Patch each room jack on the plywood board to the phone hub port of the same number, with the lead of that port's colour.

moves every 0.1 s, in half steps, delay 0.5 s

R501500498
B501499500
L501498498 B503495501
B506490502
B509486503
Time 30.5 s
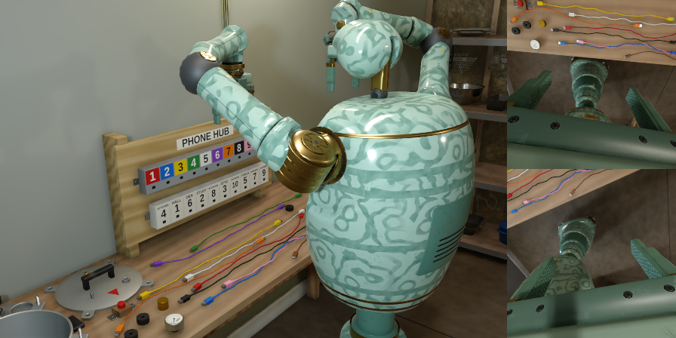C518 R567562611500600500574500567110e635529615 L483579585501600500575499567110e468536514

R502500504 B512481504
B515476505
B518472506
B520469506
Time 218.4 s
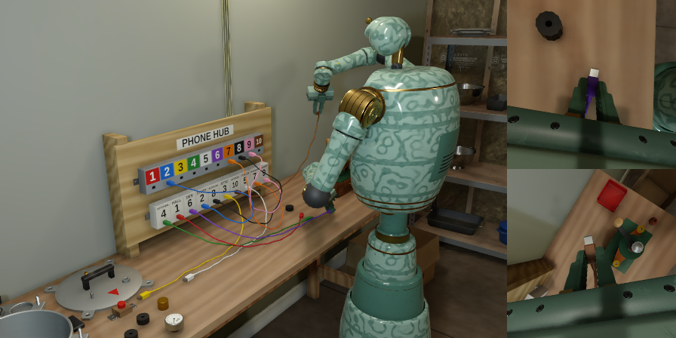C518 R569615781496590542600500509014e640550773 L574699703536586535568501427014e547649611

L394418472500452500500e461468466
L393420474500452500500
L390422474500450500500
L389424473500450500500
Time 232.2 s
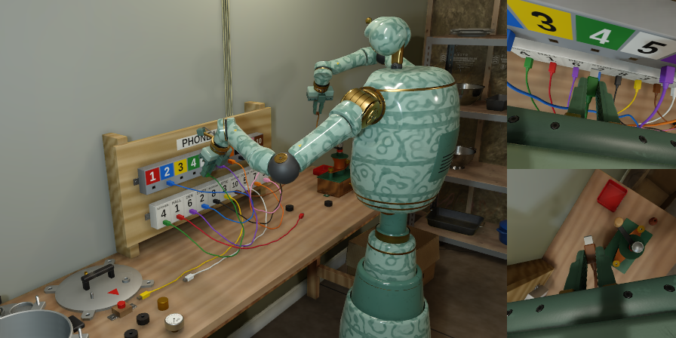C518 R569615781496590543600500509014e640550773 L450643651458583536564499577014e518614577

hold
hold
hold
L496500502
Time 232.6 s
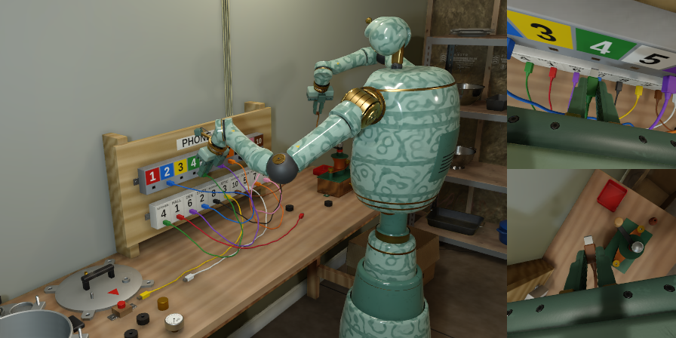C518 R569615781496590543600500509014e640550773 L449643652457583536564500577014e518614578

L492500507
L490500510
L490502510
L489502507
L491504505
L491502508
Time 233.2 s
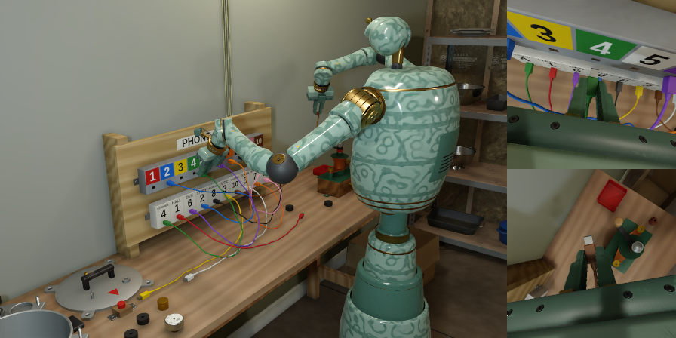C518 R569615781496590543600500509014e640550773 L448644652457583536564500577014e517615579

L490498510
L490498510
L486498512
L483498515
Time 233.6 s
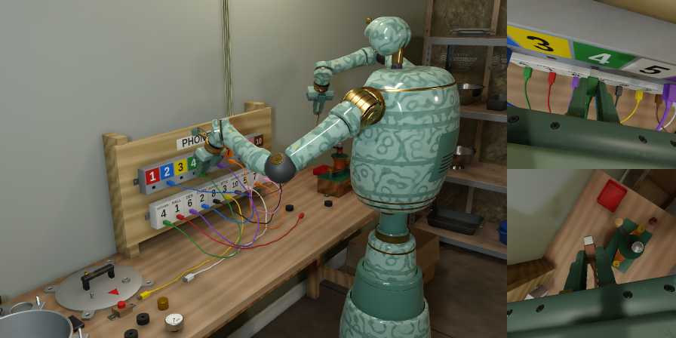C518 R569615781496590543600500509014e640550773 L445644654457583536564500577014e516615582

L483498515
L479498517
L477498520
hold
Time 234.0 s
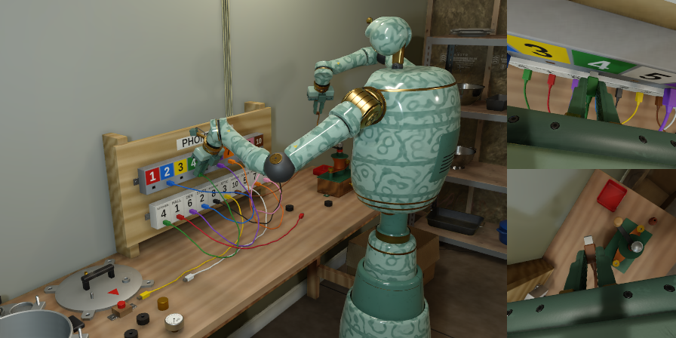C518 R569614780496590543600500509014e640550773 L444644655458584535564500577014e515616585

hold
hold
hold
L492500507
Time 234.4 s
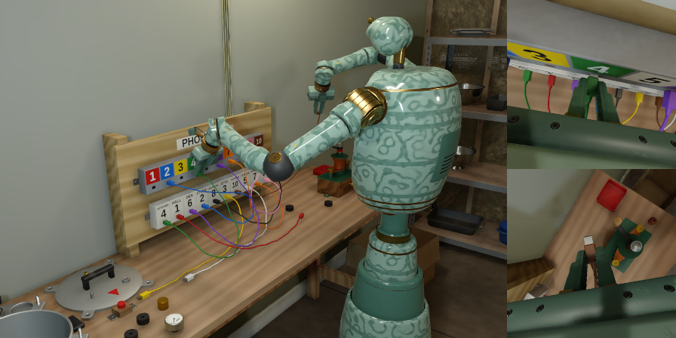C518 R570614780496590543600500509014e640550773 L443644656459585534564500577014e514615588

L501500498
L503498500
hold
L502498501
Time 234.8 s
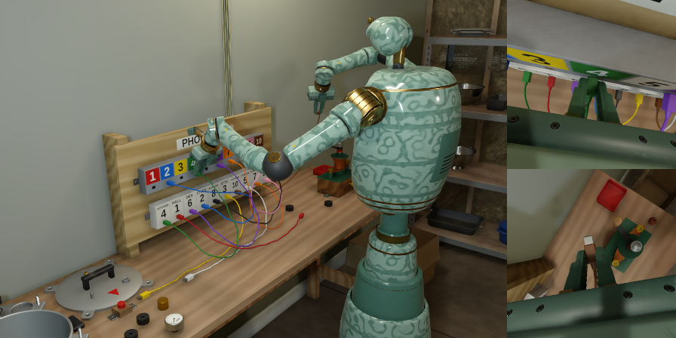C518 R570614780496590543600500509014e640550773 L443644656459585534564500577014e514615588

hold
hold
L503498500
L503498500502500501512
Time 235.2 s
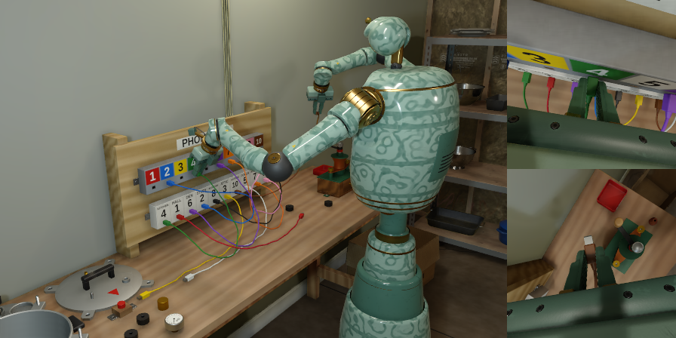C518 R569615781496590542600500509014e640550774 L443644656457583535564500577014e515615586

hold
hold
hold
L501498498
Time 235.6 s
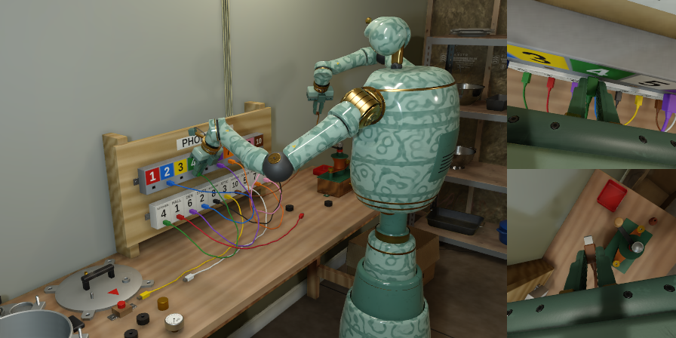C518 R569615781496590542600500509014e640550773 L443644656457583535564500577014e515616586

L508490493
L517478488500502500500
L538462484501504498500
L562454486501508498500
L597470503498518499500e516482451
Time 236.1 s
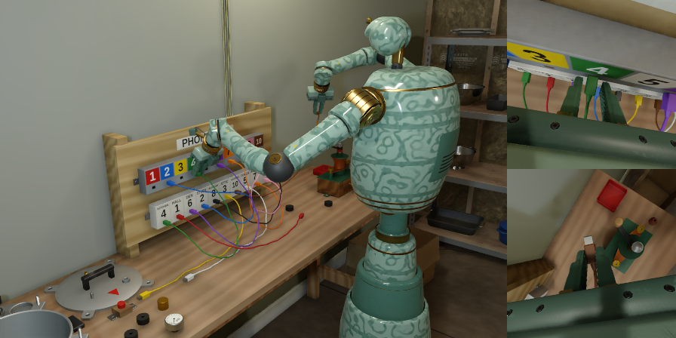C518 R569615781496590543600500509014e640550773 L443644656457583536564500577026e515616585

L622490523498526499500e518492458
L633502535497532498500e515496468
L635506539498534496500e512498479
L633512545498534496500e509508495
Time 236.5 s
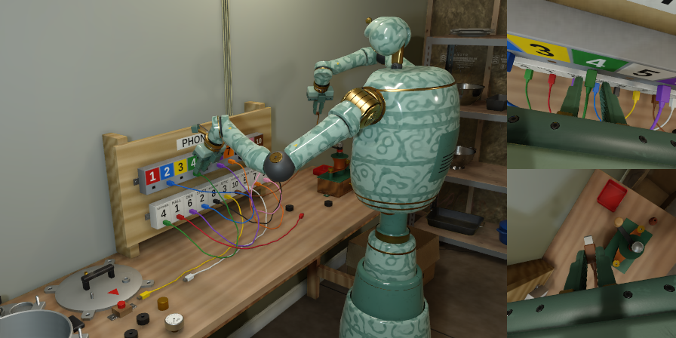C518 R569615781496590542600500509014e640550773 L449638654458583537565500576026e516612577

L629520549498536496500e506522512
L618534563498536499500e504544537
L605548576498538499500e507562559
L599556578498536499500e513568567
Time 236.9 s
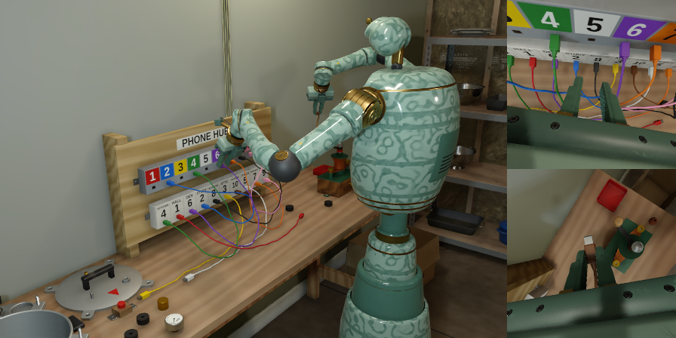C518 R569615781496590542600500509014e640550773 L474636659465583543579501562026e520611570

L602560571498534499500e521566563
L605566561498530499500e532562553
L603572551498530499500e541560545
L589586545498530499500
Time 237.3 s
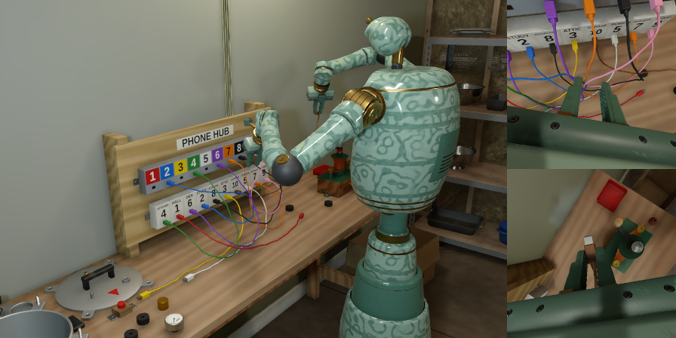C518 R569615781496590543600500509014e640550773 L500642671478584549591501540026e521619577

L578600544498532499500
L563608543498532499500
L553612540498532499500
L542602534499528502500
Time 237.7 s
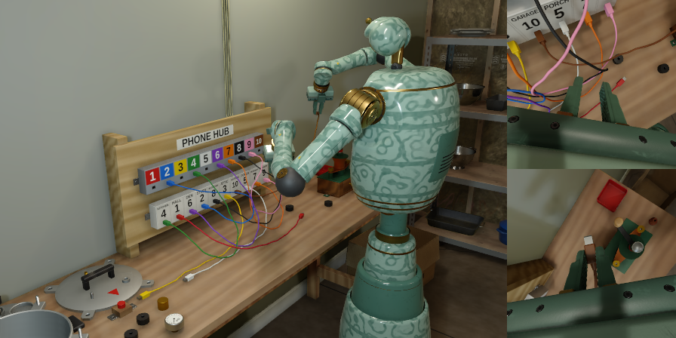C518 R569614781496590543600500509014e640550773 L521656685491585551598500517026e527633589

L533588526499522502500
L523562516500516500500
L514538508500510500500
L505518504
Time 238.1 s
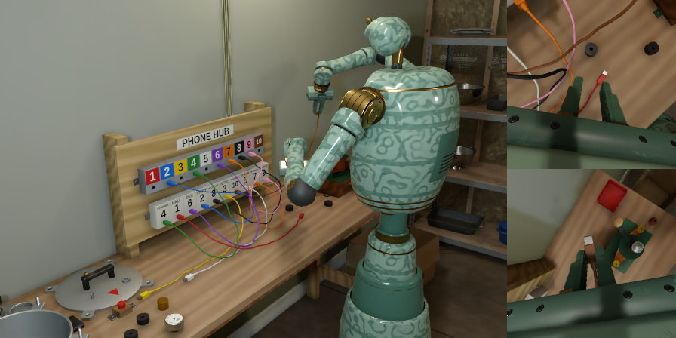C518 R569615781496590543600500509014e640550773 L537678695504586550600500494026e536642597

hold
L498498499
hold
L501500498
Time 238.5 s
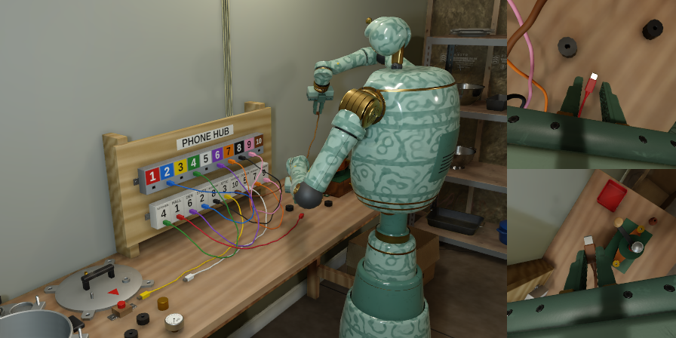C518 R569615781496590542600500509014e640550773 L543694701511587549598500478026e540645602

L501508498500502500500
L500518497500506500500
L500530497500508500500
L500536497500508500500
L502534497
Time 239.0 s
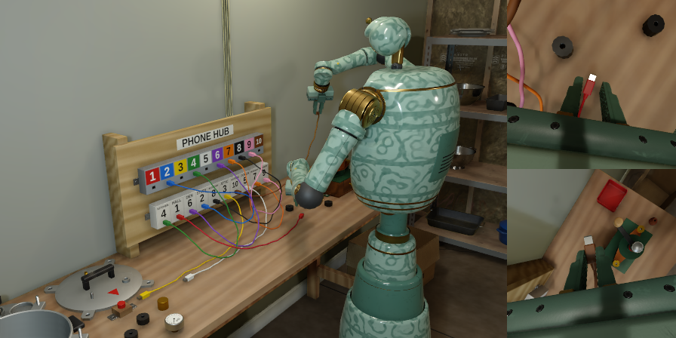C518 R569615781496590543600500509014e640550773 L544695701511587549597500477026e540645602

L501530498
L501524498
L500518500
hold
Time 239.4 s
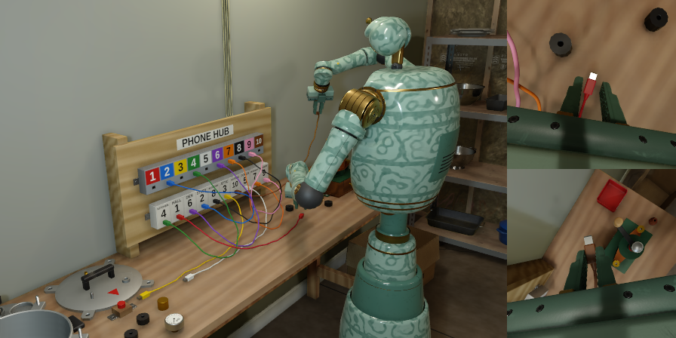C518 R569615781496590543600500509014e640550773 L544700701513587548596500473026e540645602

hold
hold
L500500497500502500474
hold
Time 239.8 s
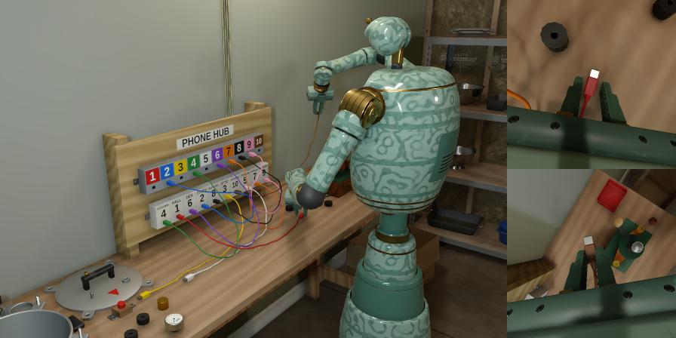C518 R569615781496590543600500509014e640550773 L544706700514587548596500472026e542646603

L500500500
hold
hold
hold
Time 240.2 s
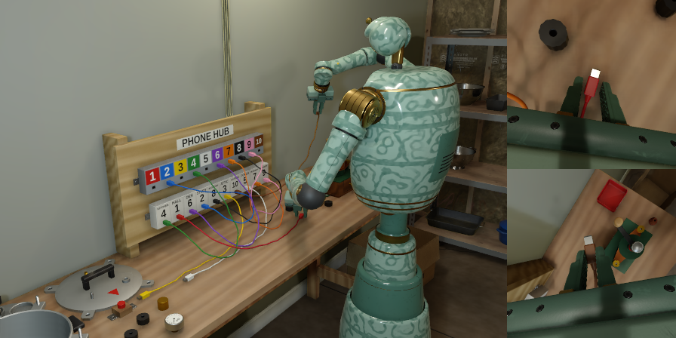C518 R569615781496590543600500509014e640550773 L544707700514587548596500472021e542646603

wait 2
L509494492500498500500
L521488483500496500500
L539478467502492501500
L551466451501490498500e532504441
L538448430501484498500
L512436418500480500500
